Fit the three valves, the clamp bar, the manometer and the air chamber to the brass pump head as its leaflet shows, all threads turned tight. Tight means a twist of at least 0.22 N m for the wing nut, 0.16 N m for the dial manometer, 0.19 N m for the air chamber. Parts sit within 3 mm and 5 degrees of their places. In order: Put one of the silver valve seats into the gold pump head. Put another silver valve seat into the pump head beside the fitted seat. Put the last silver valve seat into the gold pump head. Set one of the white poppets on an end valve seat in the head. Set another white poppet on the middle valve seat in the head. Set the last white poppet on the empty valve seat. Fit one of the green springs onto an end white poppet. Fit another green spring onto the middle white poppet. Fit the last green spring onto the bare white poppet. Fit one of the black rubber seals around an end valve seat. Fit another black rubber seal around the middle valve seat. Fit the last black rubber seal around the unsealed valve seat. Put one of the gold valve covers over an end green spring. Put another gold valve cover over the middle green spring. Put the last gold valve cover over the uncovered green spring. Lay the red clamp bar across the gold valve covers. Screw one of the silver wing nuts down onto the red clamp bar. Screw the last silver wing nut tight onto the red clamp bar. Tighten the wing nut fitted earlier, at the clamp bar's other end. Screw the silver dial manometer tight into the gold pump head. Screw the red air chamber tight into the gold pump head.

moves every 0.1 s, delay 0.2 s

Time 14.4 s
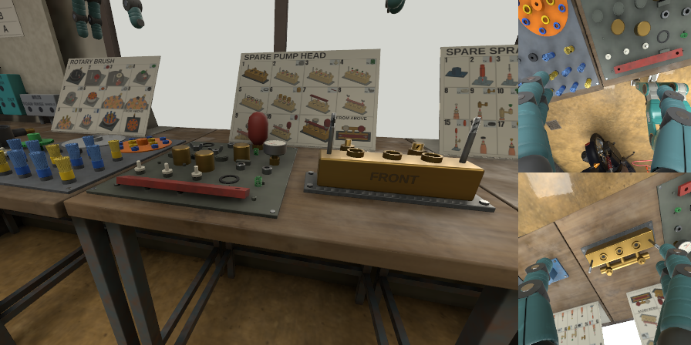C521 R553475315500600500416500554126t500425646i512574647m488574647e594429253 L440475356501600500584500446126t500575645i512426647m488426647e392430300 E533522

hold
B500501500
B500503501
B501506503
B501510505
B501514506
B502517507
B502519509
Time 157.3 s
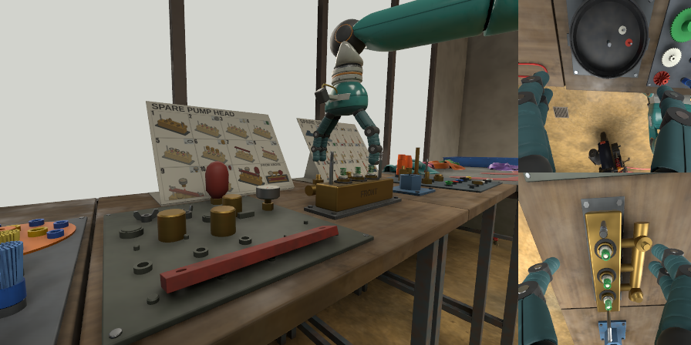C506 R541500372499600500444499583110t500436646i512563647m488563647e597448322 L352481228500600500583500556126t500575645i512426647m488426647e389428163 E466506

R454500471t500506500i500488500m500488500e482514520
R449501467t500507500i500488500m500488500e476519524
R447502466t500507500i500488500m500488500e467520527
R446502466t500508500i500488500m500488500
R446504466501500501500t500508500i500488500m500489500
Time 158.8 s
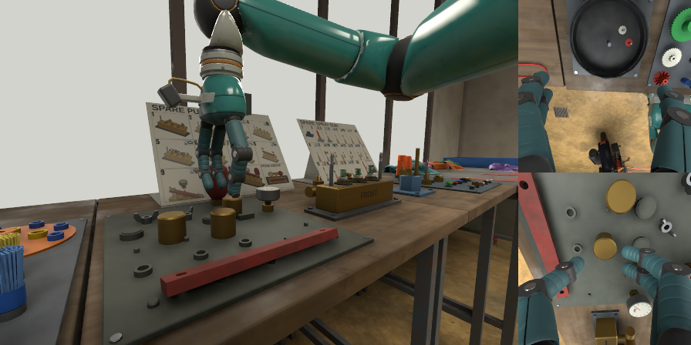C506 R483510335499600502444498583046t500467645i512530646m488530646e556466346 L352482228500600500583500556126t500575645i512426647m488426647e389428163 E466506

hold
Ri500499500
R500504501t500504500i500497500m500497500
R500509500t500502500i500499500m500498500
R499514500t500504499i500497499m500497499
R499517500t500499500i500501500m500499500
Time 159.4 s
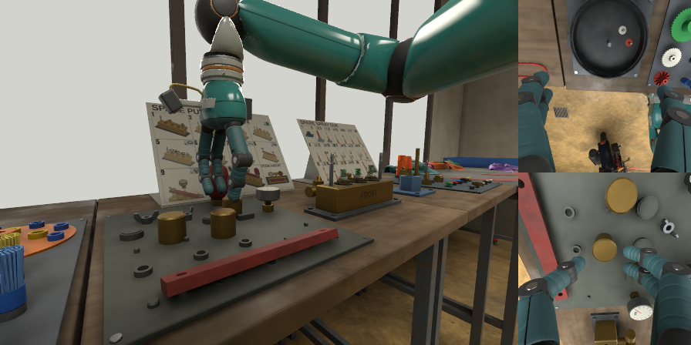C506 R483512336499600501444498583045t500469645i512530647m488530646e557467346 L352482228500600500583500556126t500575645i512426647m488426647e389428163 E466506

R500517500t500499500i500501500m500501500
R501514500i500501500
R500510500m500501500
R500506500
R500503500
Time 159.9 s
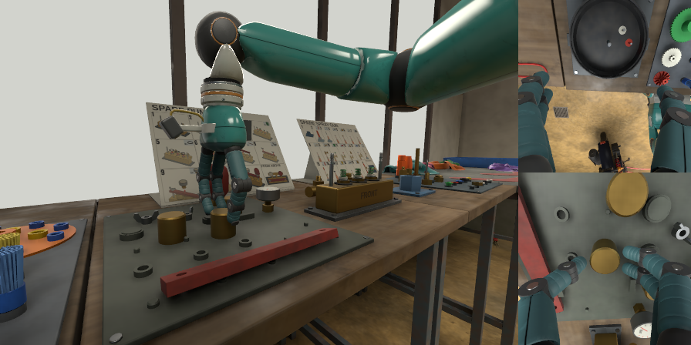C506 R483520335499600501444498583044t500469645i512530646m488530646e557471346 L352482228500600500583500556126t500575645i512426647m488426647e389428163 E466506

hold
hold
Rt500505500i500495500m500496500
hold
Rm500496500
Rt500504500i500496500m500496500
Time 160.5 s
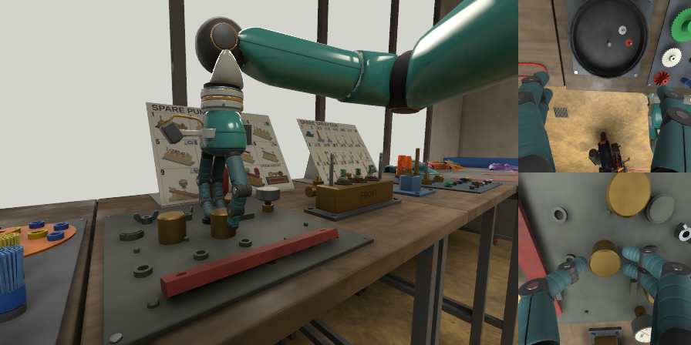C506 R483521335499600501444498583041t500471645i512528646m488529646e557471346 L352482228500600500583500556126t500575645i512426647m488426647e389428163 E466506

Rt500505500i500496500m500496500
Rt500499500i500496500m500496500
Ri500501500m500496500
Rt500503499i500499500m500499500
Rt500509498i500496499m500498499
Rt500510498i500494499m500496499
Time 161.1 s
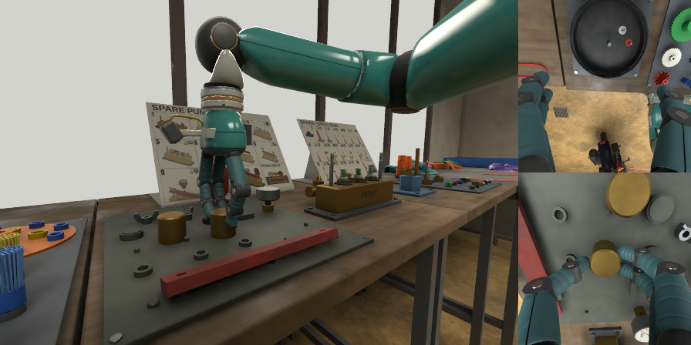C506 R483521335499600501444498583033t500473646i512523647m488523646e557471346 L352482228500600500583500556126t500575645i512426647m488426647e389428163 E466506

Rt500507499i500495499
Rt500507498i500494498m500494498
Ri500493498
Rt500508498m500493498
hold
R500496500i500493498
R500490500t500509497
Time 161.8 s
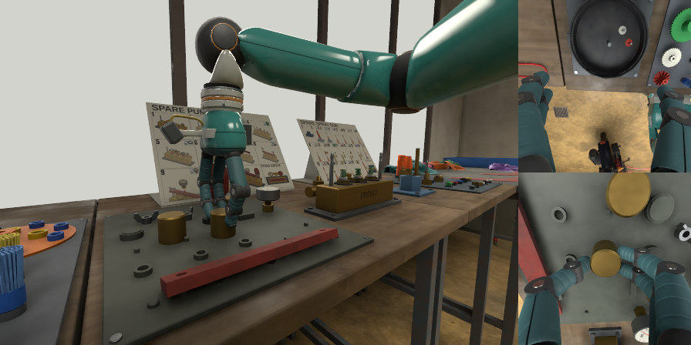C506 R483521335499600501444498583030t500476645i512523646m488523646e557471346 L352482228500600500583500556126t500575645i512426647m488426647e389428163 E466506

R501480501i500492498
R503470502
R510461506m500493498
R519456512t500510497i500491498m500492498
R530457520t500511497
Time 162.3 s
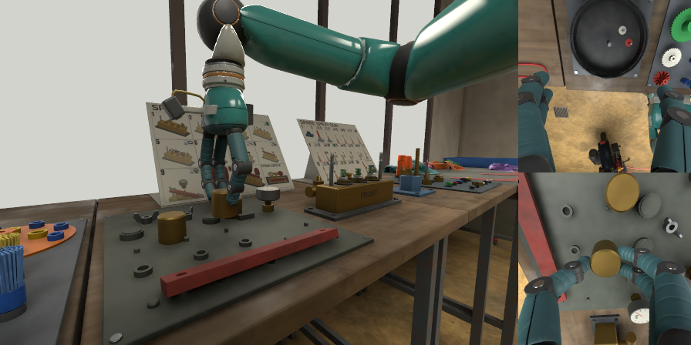C506 R484511336499600501444498583030t500476645i512523646m488523646e557468346 L352482228500600500583500556126t500575645i512426647m488426647e389428163 E466506

R540461526
R548468531
R552475533e544481478
R554482535e543482475
R554486535
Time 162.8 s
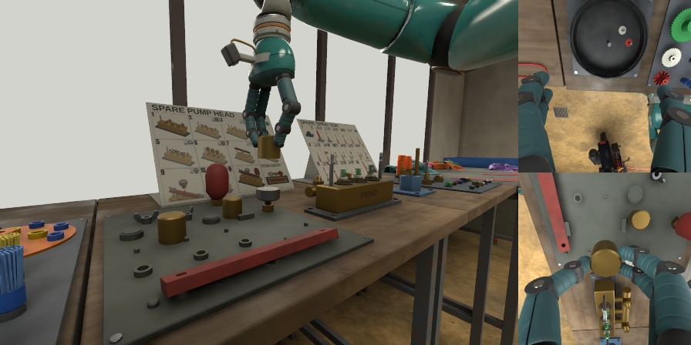C506 R501493347498600501444498583030t500476645i512523647m488523646e573458340 L352482228500600500583500556126t500575645i512426647m488426647e389428163 E466506

R555490536
R555493536
R555496536
R556497536
R555500536
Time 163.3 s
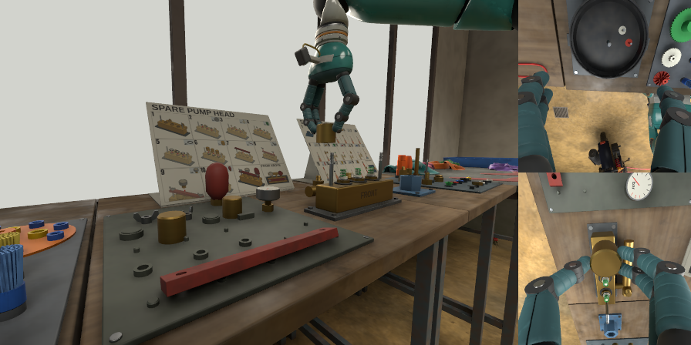C506 R533485368498600501444498583030t500476645i512523647m488523646e592450327 L352482228500600500583500556126t500575645i512426647m488426647e389428163 E466506

R553504534
R546510530
R536516524
R524520517
R513522509
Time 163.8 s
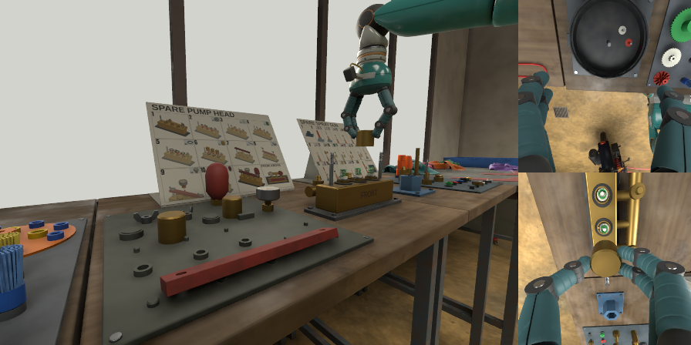C506 R561488386498600501444498583030t500476645i512523647m488523646e597447321 L352482228500600500583500556126t500575645i512426647m488426647e389428163 E466506

R505519503
R501513500
R499507500
R499502500
hold
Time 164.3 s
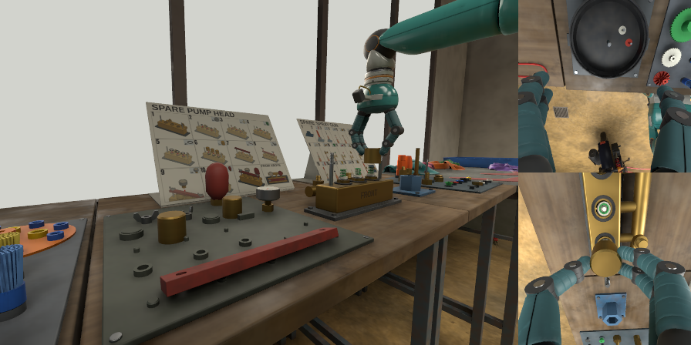C506 R566498389498600502444498583030t500476645i512523647m488523646e598447321 L352482228500600500583500556126t500575645i512426647m488426647e389428163 E466506

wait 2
R500500499
R500502499
R500504500
R500505500
R500505500
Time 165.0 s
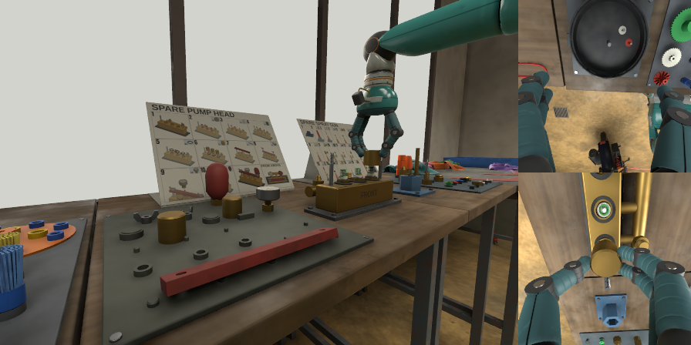C506 R566499389498600502444498583030t500476645i512523647m488523646e598447320 L352482228500600500583500556126t500575645i512426647m488426647e389428163 E466506

R500505500
R500505500
R500505500
R500504500
R500504500
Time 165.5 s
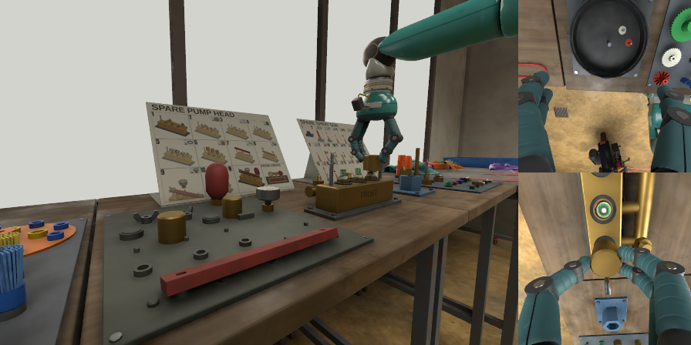C506 R566502389498600502444498583030t500476645i512523647m488523646e598448320 L352482228500600500583500556126t500575645i512426647m488426647e389428163 E466506

R500505500
R500505499
R500505499
R500505500
R500505500
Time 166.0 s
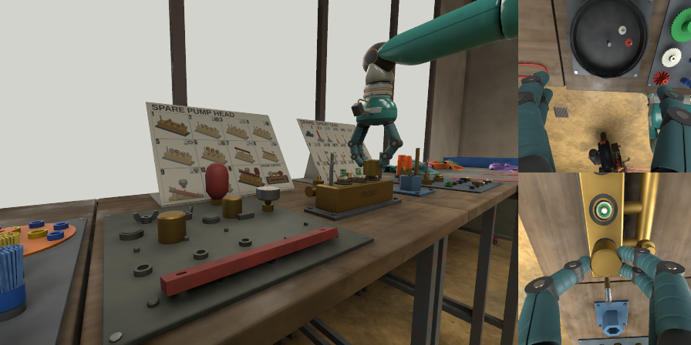C506 R566505389498600502444498583030t500476645i512523647m488523646e599448320 L352482228500600500583500556126t500575645i512426647m488426647e389428163 E466506

R499504500
hold
hold
hold
R500500500t500505498i500495498m500496499
Rt500501500i500499500m500499500
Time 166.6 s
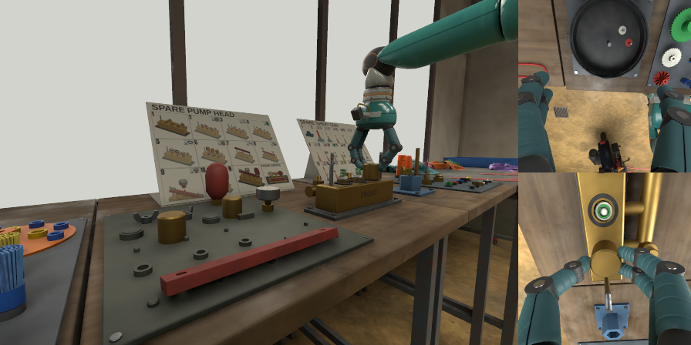C506 R566507389498600502444498583030t500476645i512523647m488523646e599448320 L352482228500600500583500556126t500575645i512426647m488426647e389428163 E466506

Rt500498500i500502500m500502500
Rt500497500i500503500m500503500
Rt500496500i500504500m500504500
Rt500496500i500505500m500505500
Ri500503500m500503500
Rt500498500i500502500m500502500
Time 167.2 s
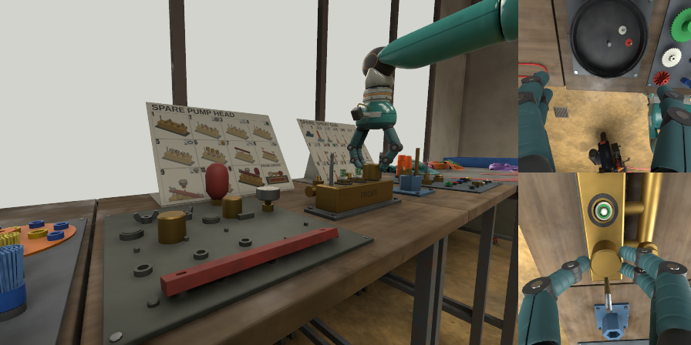C506 R566507389498600502444498583035t500474646i512525647m488525646e599448320 L352482228500600500583500556126t500575645i512426647m488426647e389428163 E466506

hold
hold
R500492500
R499484499
R492477497500502500500
R482475494500503500500
